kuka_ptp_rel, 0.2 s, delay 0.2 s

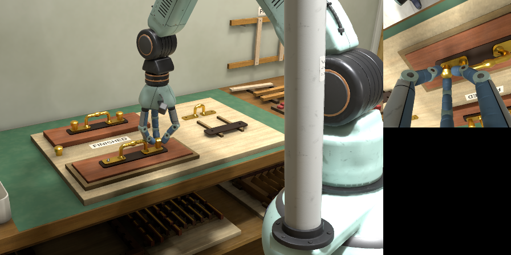R joints -1 32 110 0 32 -26, 456 8 74, 0 0 -100, 89 46 0, 17, tips 0 -18 146, 14 9 146, -12 7 147. Torso joints 286. Base. Camera -360 732 575, 63 -66 -40, -72 -70 2

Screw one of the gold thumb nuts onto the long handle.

PTP_REL {A1 -0.03, A2 -0.03, A3 0.11, A4 0.26, A5 -0.21, A6 21.45}
GRIP(2.0)
